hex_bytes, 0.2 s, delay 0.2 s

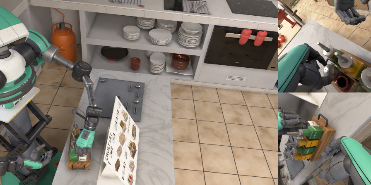R -362 1093 782, 30 7 95, 63 74 -26, 30, tips 15 24 125, 21 70 125, 4 69 125, -12 70 122, -28 72 109. L -188 1114 800, 0 100 0, 36 0 93, 16, tips 15 -26 125, 15 -69 126, 7 -44 74, -10 -40 66, -21 -39 60. Base. Camera 1232, 6 66 75, 100 -9 0

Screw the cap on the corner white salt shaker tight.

800800800800800800AF48008008008008008008008008008008008008008008007FB8007E37F580D463DB68008008008057FF7F1800800800800800800800800800800800800
